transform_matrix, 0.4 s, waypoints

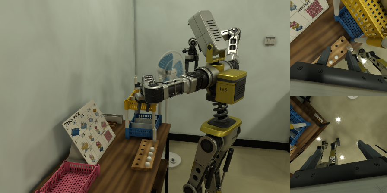R 377 -278 389, 0 0 -100, 0 -100 0, 110. L 334 307 251, 25 -8 -97, -38 -93 -2, 46. Base. Camera -735 1477 867, 63 -71 -32, -74 -67 -1
right matrix: 1.000 0.000 0.000 0.377 0.000 -1.000 0.000 -0.278 0.000 0.000 -1.000 0.389; gripper: 0.110
left matrix: 0.894 -0.375 0.247 0.334 -0.368 -0.927 -0.075 0.307 0.257 -0.024 -0.966 0.251; gripper: 0.046
base: 0.000 0.000 0.000

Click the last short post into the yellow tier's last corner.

right matrix: 1.000 0.000 0.000 0.377 0.000 -1.000 0.000 -0.278 0.000 0.000 -1.000 0.388
left matrix: 0.955 0.041 0.294 0.306 0.039 -0.999 0.014 0.238 0.295 -0.002 -0.956 0.155
